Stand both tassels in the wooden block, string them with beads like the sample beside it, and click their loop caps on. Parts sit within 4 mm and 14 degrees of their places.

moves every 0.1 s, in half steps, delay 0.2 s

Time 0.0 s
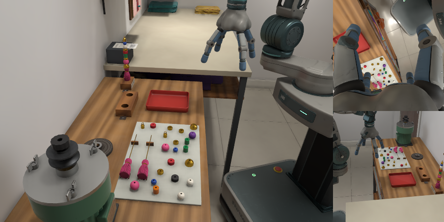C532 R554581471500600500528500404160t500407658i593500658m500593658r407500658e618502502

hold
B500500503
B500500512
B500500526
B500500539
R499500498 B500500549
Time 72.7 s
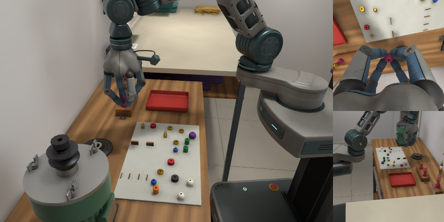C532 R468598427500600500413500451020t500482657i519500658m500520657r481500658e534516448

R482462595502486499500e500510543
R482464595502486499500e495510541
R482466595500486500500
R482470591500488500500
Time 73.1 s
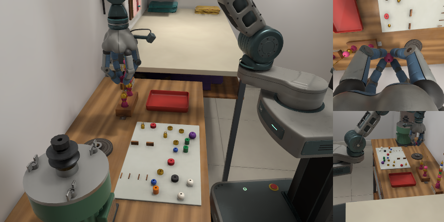C532 R464590447500600500419501442020t500482657i519500658m500520657r481500658e535516458

R484478579502492499500
R488486563
R492494540500498500500
hold
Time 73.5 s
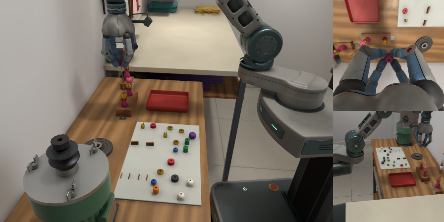C532 R461584465501600500423501436020t500482657i519500658m500520657r481500658e533518465

hold
hold
hold
R500504500
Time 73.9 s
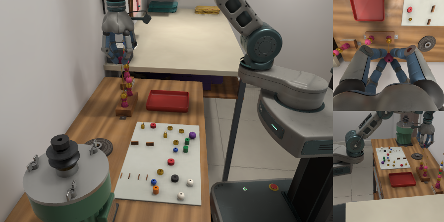C532 R460583469501600500424501435020t500482657i519500658m500520657r481500658e532519467

R500508500
R500512500
R500512500
R500514500
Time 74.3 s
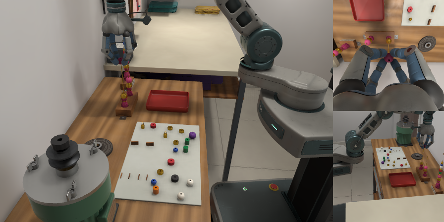C532 R460584469501600500424501435020t500482657i519500658m500520657r481500658e532519467

R500518500
R500524500
R500532500
R500546500
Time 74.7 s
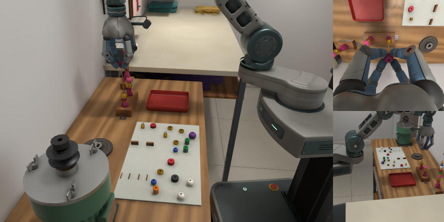C532 R460588469501600500424501435020t500482657i519500658m500520657r481500658e531519467

R500560500
R500566500
R502566499
R500554500
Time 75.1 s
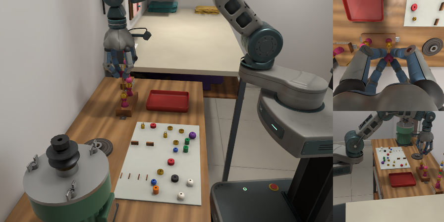C532 R460598469501600500424501436020t500482657i519500658m500520657r481500658e531521468

R500540500
R500522500
hold
hold
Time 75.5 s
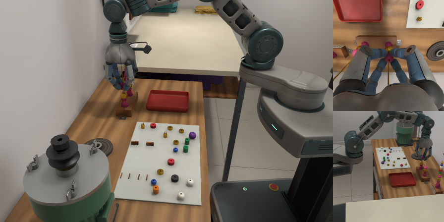C532 R460609469501600500424501435020t500482657i519500658m500520657r481500658e529523468

hold
Rt500501500i497500499m500498499r503500499
Rt500499500i501500500m500499500r501500500
Rt500498500i502500500m500502500r498500500
Rt500496500i504500500m500504500r496500500
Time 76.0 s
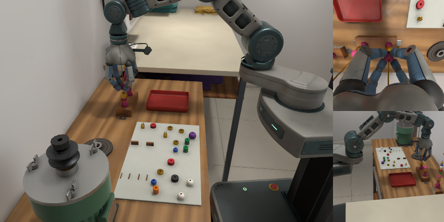C532 R460609469501600500424501435020t500481658i519500658m500521657r481500658e529524468

Rt500494500i506500500m500507500r493500500
Rm500504500
Ri503500500r497500500
hold
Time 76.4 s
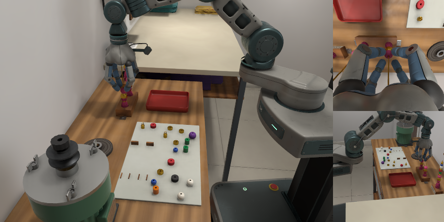C532 R460609469501600500424501435030t500476658i524500658m500525657r476500658e529524468

R500490500
R500472500
R500452500e509492501
R500434500e511490500
R500424500e510488498
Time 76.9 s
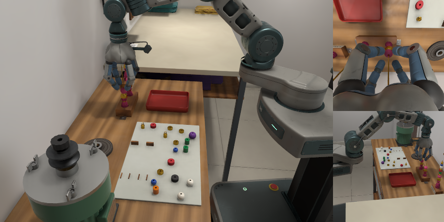C532 R460607469501600500424501435033t500474658i526500658m500526657r474500658e529523468

R500418500
R500422500
R500432500
R499454498
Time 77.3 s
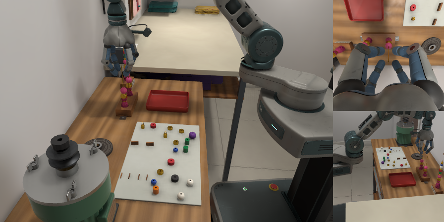C532 R460592469500600500424500435033t500474658i526500658m500526657r474500658e531520468

R499478498
hold
hold
hold
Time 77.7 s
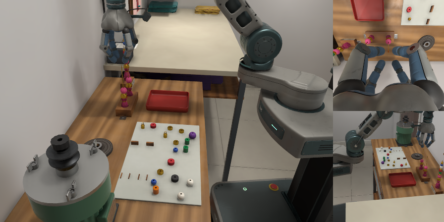C532 R460581468500600500424501435033t500474658i526500658m500526657r474500658e532519467

Rt500499500r499500500
Rt500490503i514500504m500509503r485500504
Rt500469506i548500505m500531506r452500505
Rt500450504i577500493m500553504r424500493
Rt500448498i579500479m500555498r422500479
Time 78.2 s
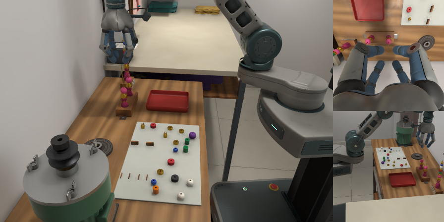C532 R460581469501600500424501435043t500468660i533500660m500531659r466500660e531519467

Rt500464494i554500477m500541494r446500477
Rt500481494r472500483
Ri513500490m500509497r487500490
Rt500497499
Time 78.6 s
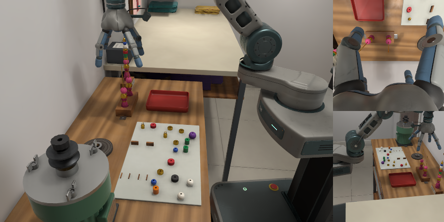C532 R460581469501600500424501435158t500411659i616500645m500588660r384500645e531519467

R504502499t500505500m500495499
R519514488500498500500t500512500m500489499
R537524479500494500500t500512500m500489500
R547530473500494500500t500511500m500489500
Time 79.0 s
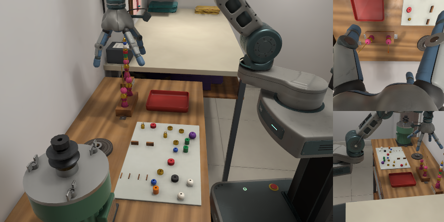C532 R460582468501600500424501435160t500410658i624500638m500590658r376500638e532519467

R548532470500494500500t500511500m500488500
R548532470500492500500t500511500m500489500
R547532471500492500500t500511500m500489500
R547532471500494500500t500511500m500489500
